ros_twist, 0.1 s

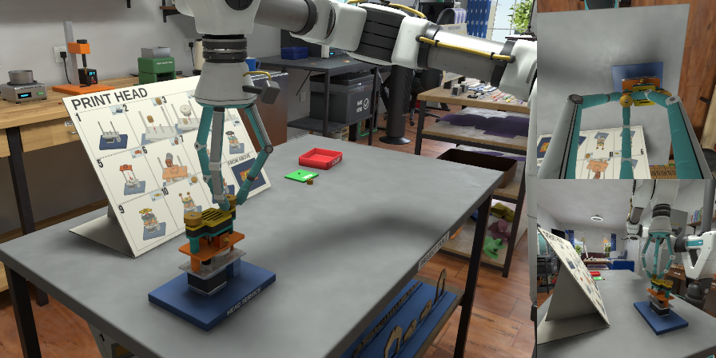R 449 195 143, 1 0 -100, 46 89 0, 19, tips 0 -16 199, 14 8 199, -14 8 199. Base. Camera -46 624 415, 65 -68 -34, -72 -69 0

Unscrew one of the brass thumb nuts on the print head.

twist: {linear: {x: -0.004, y: 0.003, z: 0.000}, angular: {x: 0.01, y: 0.01, z: -0.25}}
gripper: {position: 0.004}
thumb: {thumb_x: 0.000, thumb_y: -0.052, thumb_z: 0.017}
index: {index_x: 0.077, index_y: 0.041, index_z: 0.031}
middle: {middle_x: -0.082, middle_y: 0.040, middle_z: 0.035}
cmd_vel: {linear: {x: 0.000, y: 0.000}, angular: {z: 0.00}}
